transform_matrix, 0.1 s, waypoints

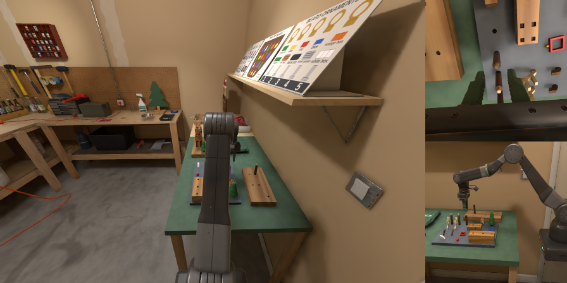R 691 -132 148, 0 -1 -100, 0 100 -1, 34. Base. Camera -76 -2 693, 88 -2 -47, -2 -100 0
matrix: -1.000 -0.002 -0.002 0.691 -0.002 1.000 -0.006 -0.132 0.002 -0.006 -1.000 0.148; gripper: 0.034
base: 0.000 0.000 0.000

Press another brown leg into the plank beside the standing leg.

matrix: -1.000 -0.002 0.000 0.691 -0.002 1.000 -0.003 -0.132 0.000 -0.003 -1.000 0.138
